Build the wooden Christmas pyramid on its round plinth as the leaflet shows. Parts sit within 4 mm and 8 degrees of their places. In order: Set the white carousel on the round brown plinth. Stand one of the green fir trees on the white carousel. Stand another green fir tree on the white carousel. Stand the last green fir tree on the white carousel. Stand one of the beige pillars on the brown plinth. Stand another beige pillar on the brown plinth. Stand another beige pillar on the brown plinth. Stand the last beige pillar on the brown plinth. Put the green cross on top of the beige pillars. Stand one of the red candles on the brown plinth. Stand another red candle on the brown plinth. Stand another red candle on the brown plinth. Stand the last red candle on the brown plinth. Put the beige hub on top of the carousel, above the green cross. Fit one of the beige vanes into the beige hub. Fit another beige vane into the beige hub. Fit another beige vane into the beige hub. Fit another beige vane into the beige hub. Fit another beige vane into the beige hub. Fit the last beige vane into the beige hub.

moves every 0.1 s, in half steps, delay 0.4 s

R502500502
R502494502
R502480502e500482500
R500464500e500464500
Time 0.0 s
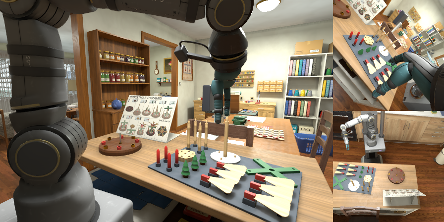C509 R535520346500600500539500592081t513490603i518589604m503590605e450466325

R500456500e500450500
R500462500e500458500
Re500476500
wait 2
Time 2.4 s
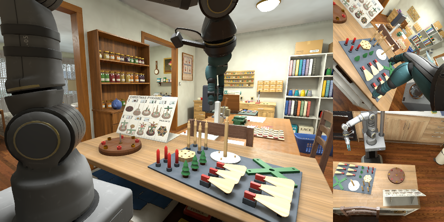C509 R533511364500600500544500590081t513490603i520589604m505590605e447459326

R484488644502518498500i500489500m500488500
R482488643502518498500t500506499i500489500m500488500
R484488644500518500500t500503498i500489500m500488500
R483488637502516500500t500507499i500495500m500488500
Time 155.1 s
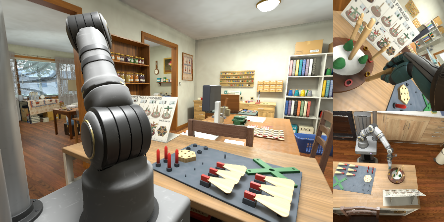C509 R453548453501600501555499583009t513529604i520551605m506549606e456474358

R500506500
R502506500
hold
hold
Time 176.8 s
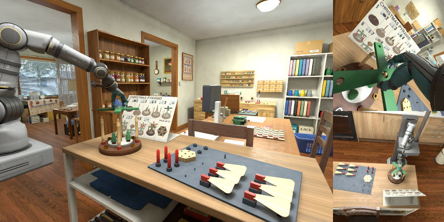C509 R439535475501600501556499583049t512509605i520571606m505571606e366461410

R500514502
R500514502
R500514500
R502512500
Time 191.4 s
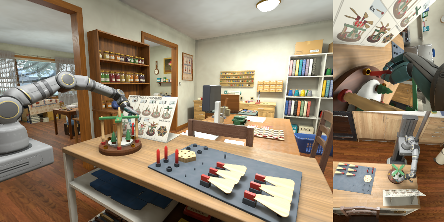C509 R452563496498588453600500494007t512531604i520550605m505551605e379500458

R500500498505508497500
R501502496507514495500
R501502496509518494500
R500502498509518494500
R500502498507516493500
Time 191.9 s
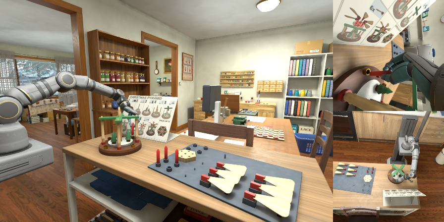C509 R452563496498589454600499493007t512530604i520550605m505551605e378500458

hold
hold
hold
hold
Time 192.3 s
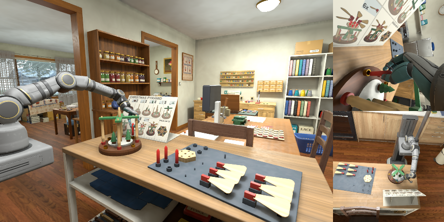C509 R452563495496591459598496482007t512530604i520550605m505551605e379500458

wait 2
R500500498502500500500
hold
R502502498504500501500
R502506500t502508498
R502510500
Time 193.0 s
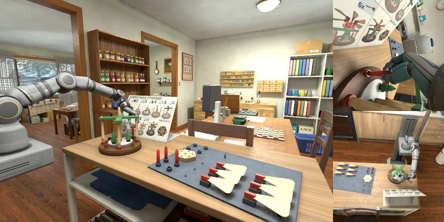C509 R452564495497592460598495480007t512530604i520550605m505551605e379501458

R500512500
R500512498
R500512498
R500514498
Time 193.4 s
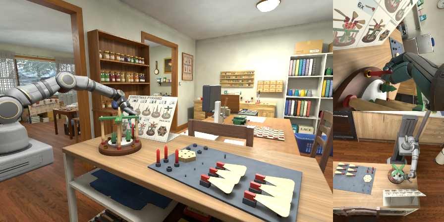C509 R452565495496592461598496480007t513531604i520550605m505551605e379500458

R500514500
R500514500
R500514500
R502512500
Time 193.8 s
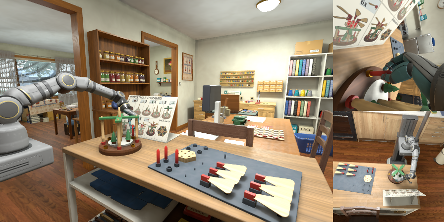C509 R452567495496592461598496480007t513531605i520550605m505550605e379501458

hold
R502504498
R500504498
hold
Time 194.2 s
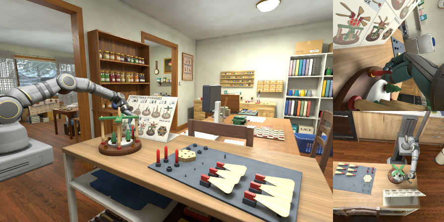C509 R452569495496592461598496480007t513531604i520550605m505550605e379502459

hold
R502500500
hold
hold
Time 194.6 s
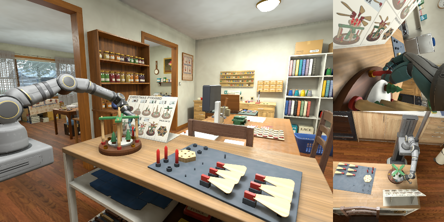C509 R452569495497592461598495480007t512531604i520550605m505550605e379502459

hold
hold
hold
hold
hold
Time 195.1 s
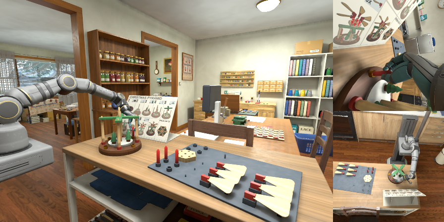C509 R452569496496592461598496480008t512530605i520550605m505550605e379503459

hold
Rt501504499i499497499m500498499
Rt501500500i500499500m500499500
Rt500499500i500501500m500501500
R500500500t500499500i500502500m500502500
Rt500498500i500503500m500503500
Rt500497500i500503500m500503500
Rt500493500i500506500m500506500
Ri500504500m500504500
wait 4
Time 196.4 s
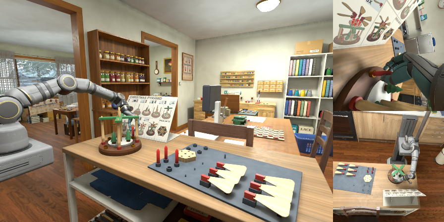C509 R452569496496592461598496480019t512524605i520556605m505556605e379503459

R500486498m501500500
R501470496
R501448496
R501432496500496498500t500499500i500502500m500501500
R502420492504484499500
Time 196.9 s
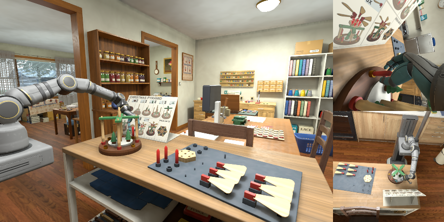C509 R452568496496592461598496480023t512521605i520557605m505557605e379502459

R503412486508472500500i500501500
R505414476512460500500m500501500
R506418469514456501500
R508428459514454503500
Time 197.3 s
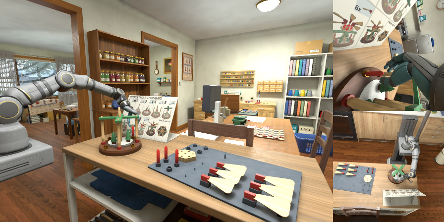C509 R452557495499593462599495485025t512521605i520559605m506558605e377496457

R512434449514454503500
R516442440511454504500
R517450434511454504500
R518460432511456506500
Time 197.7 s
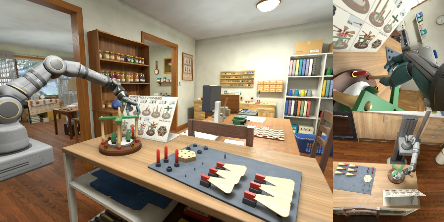C509 R453545491506595470600496507025t512521605i520559605m506559605e372479446

R518468432511460506500
R518476440507470504500
R516482450504482503500
R510490469
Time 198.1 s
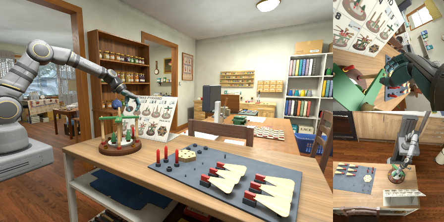C509 R456535479511597480593497536025t512521605i520559605m506559605e370468431

hold
hold
R500500500500500500500
hold
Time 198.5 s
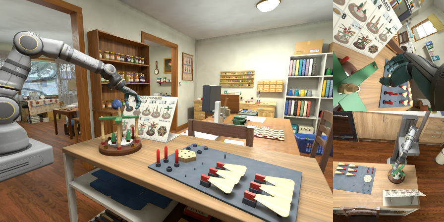C509 R458533471511598483589497546025t512521605i520559605m506559605e369464422

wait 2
B499494500
B496484500
B493470499
B491459499
R505500497 B489449499
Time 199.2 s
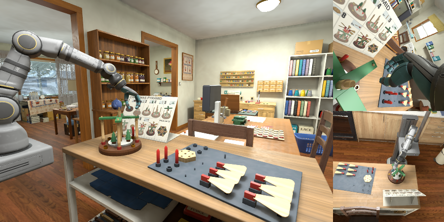C509 R458532471512598483589497546025t512521605i520559605m506559605e369464422

B487441499
B486435499
B485432499
B485432499
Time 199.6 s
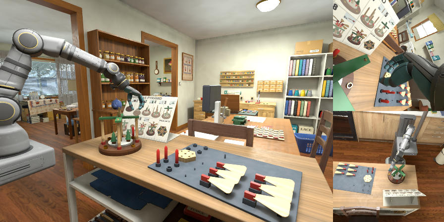C509 R468533462511598483589497546025t512521605i520559605m506559605e381464411

B485433499
B486437499
B487443499
B489452499
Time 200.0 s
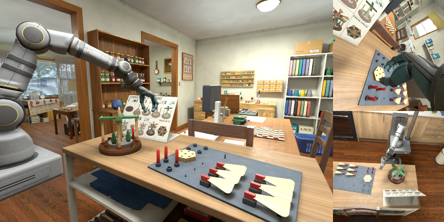C509 R490533441511598483589497546025t512521605i520559605m506559605e400464392

B492463499
B495475500
R497500504500500500500 B497487500
hold
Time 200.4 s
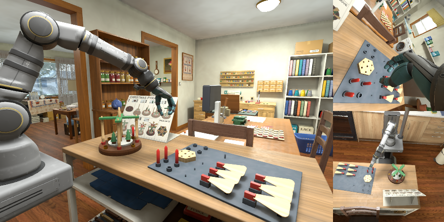C509 R508533423511598483589498545025t512521605i520559605m506559605e418464375

hold
hold
hold
hold
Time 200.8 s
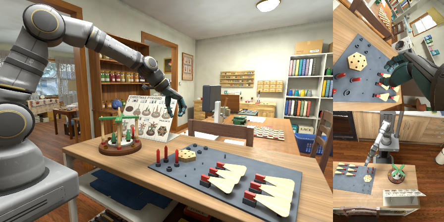C509 R513533419511598484589498545025t512521605i520559605m506559605e423464370

hold
R502512500502496500500
R502526498502490502500
R503540496505480505500
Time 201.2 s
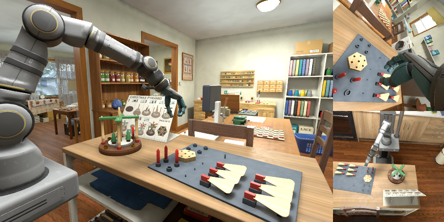C509 R512533419511598484589497545025t512521605i520559605m506559605e423464370

R503546496505470505500
R505550497509462508500
R505554497509458508500
R507554495508456510500
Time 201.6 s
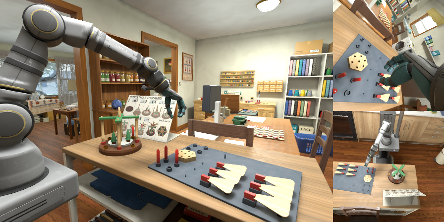C509 R512535419511598484588498548025t512521605i520559605m506559605e424465370

R505554495508456510500
R505554495508454512500
R505554497508456512500
R507550497508458512500
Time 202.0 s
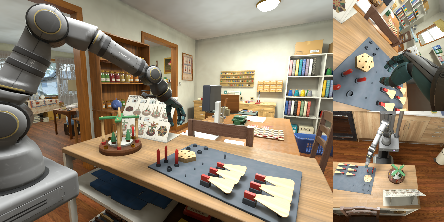C509 R513545418509599492573499568025t512521605i520559605m506559605e430466366

R507548497506462509500
R504542499505470507500
R504536499503480505500
R502528500
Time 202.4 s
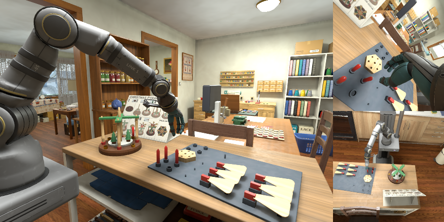C509 R513553418504600497556500583025t512521605i520559605m506559605e441471359

R500520500
R500512500
R500508500
hold
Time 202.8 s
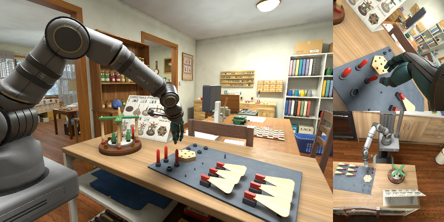C509 R514561418500600500541500591025t512521605i520559605m506559605e448477356

hold
hold
hold
hold
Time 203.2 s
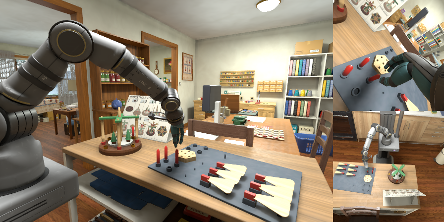C509 R514562418500600500541500591025t512521605i520559605m506559605e449477355

hold
R500512500498500500500
R498526502
R498540502
R498546502
R500544502
R500536500
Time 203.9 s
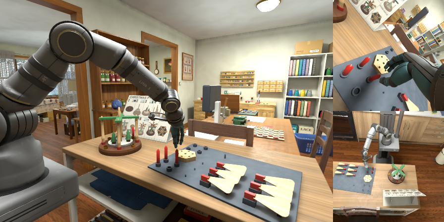C509 R514564418500600500541500591025t512521605i520559605m506559605e450478356

R500522500498500498500
hold
hold
R500498500500500500500
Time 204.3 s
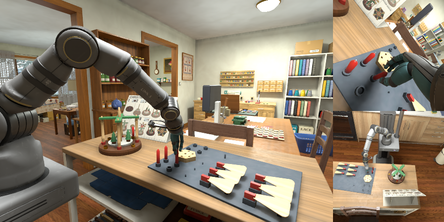C509 R514572418500600500541500591025t512521605i520559605m506559605e453481356

hold
Rt501506500i500495500m500495500
hold
Rt500506500i500495500
Rt500505500i500495500m500495500
Rt500505500i500495500m500495500
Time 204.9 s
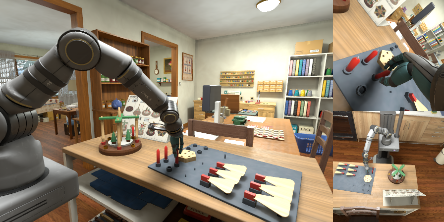C509 R514573418501600499541501591024t512521605i520558605m506558605e453481356

Rt500505500i500495500m500495500
Rt500502500i500495500m500495500
Rt500503499i499499500m500499500
Rt501508497i499498499m500498499
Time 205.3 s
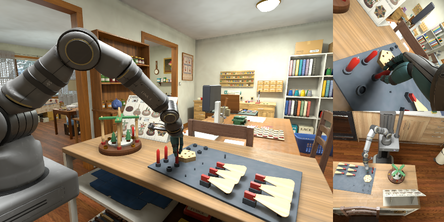C509 R514573418501600499541501591012t513528605i520552605m506552605e453481356

Rt501513496i499497498m499497498
Rt501511496i499495498
Ri499494498m500495498
hold
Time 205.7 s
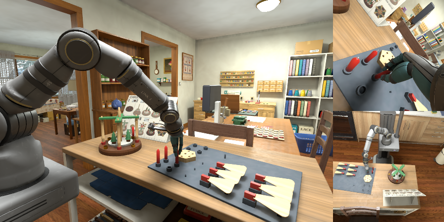C509 R514573418501600499541501591009t513528605i520549606m506550606e453481356

hold
R502484502
R500466502
R495442503
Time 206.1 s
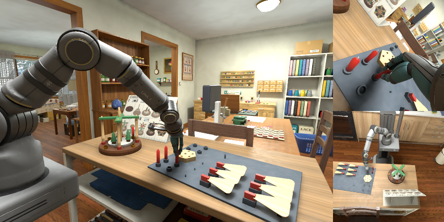C509 R514573418501600499541501591007t513531604i520550605m505550605e453481356

R484424507
R460410517500502500500
R436402526500508500500
R409408537500518500500
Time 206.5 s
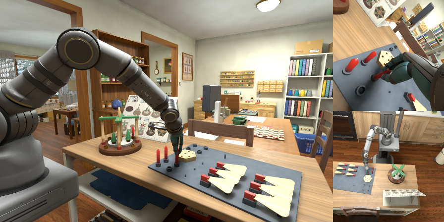C509 R514570418501600499541501591007t513530604i520549605m506550605e451479356

R394418542502530500500
R383430546502540500500
R380438548502544500500
R378444549502546500500
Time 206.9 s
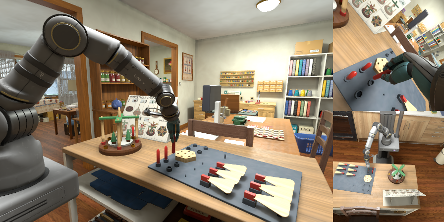C509 R507555421501600499543500590007t513530604i520549605m506550605e438469358

R376446551502546500500
R376446551502548500500
R378446549502548500500
R380446550502548500500m499494497
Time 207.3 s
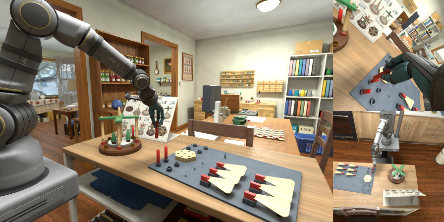C509 R487543429501600500562499578007t513530604i520549605m506550605e417461361

R380446550502548498500
R378448551502548498500
R376454551502548498500
R376472551502544500500
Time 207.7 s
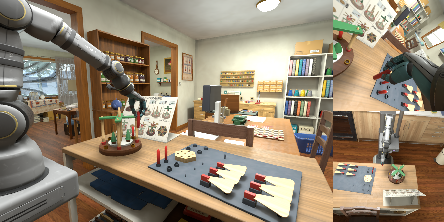C509 R466534437501600500581499559007t513530604i520549605m506550605e405459358

R378498549502538500500
R394542542500526500500
R416582534
R447616522e543524572
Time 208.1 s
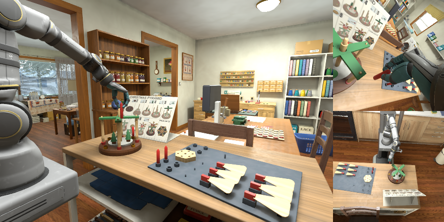C509 R445525446503600501594497535006t513530604i520549605m505549605e404459361

R471632511
R491632504
R498622500
R502596500
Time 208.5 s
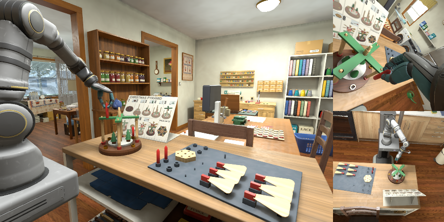C509 R427533453504600500598497521006t513530604i520549605m505549605e411462372

R502568498
R502540500
R502522498
R500512498
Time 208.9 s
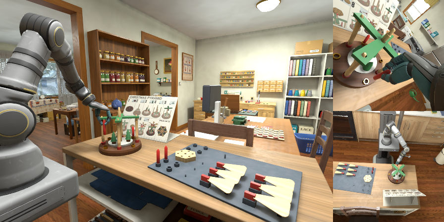C509 R425555454503600500598497521006t513530604i520549605m505549605e416467383

R502506498
hold
R502500500
hold
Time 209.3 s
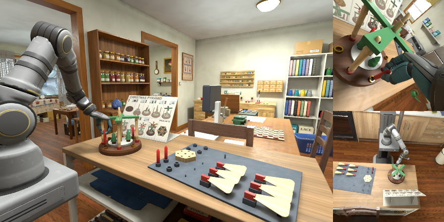C509 R425562454503600500598497521006t513530604i520549605m505549605e417469386

hold
hold
hold
hold
R502502500
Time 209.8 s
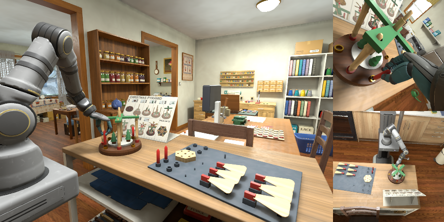C509 R425563454503600500598497521006t513530604i520549605m505549605e417469386

R502504500502502498500
R502508500
R502510500
R502512500
R502514500
R500514500
R500512500
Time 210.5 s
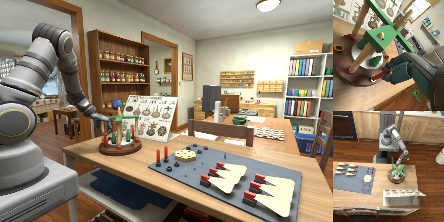C509 R425564454504600501598496520006t513530604i520549605m505549605e417470387

R500512500
R502512498t500509498m500495498
R502514498
R502514498
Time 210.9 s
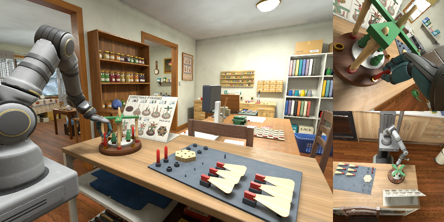C509 R425566454504600501598496520006t513530604i520549605m505549605e418471388

R502512500
hold
hold
hold
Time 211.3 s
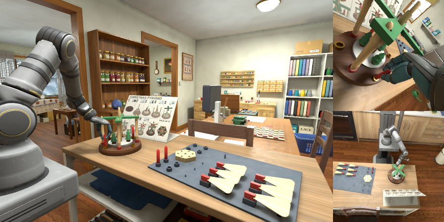C509 R425568454504600501598496520007t512530605i520549605m505549605e418472389

R502500500
hold
hold
hold
R502500500
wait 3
Rt501507498i499496499m500497499
Rt500502500i500499500m500499500
Rt500499500i500501500m500501500
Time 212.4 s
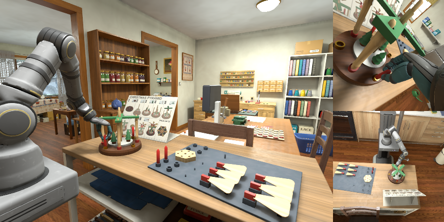C509 R425568454504600501598496520009t512529605i521550605m505550605e418472389

Rt500499500i500501500m500501500
Rt500498500i500502500m500502500
Rt500498500i500503500m500503500
Rt500493500i500506500m500507500
Ri500506500
Rt501495499m500503500
Rm500501500
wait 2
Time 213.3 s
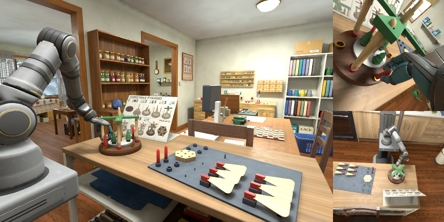C509 R425569454504600501598496520020t512523605i520555605m505556605e418472389

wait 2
R500486498
R500470498
R502450498
R502432498500498500500t500499500i499501500m500501500
R504408499500490500500
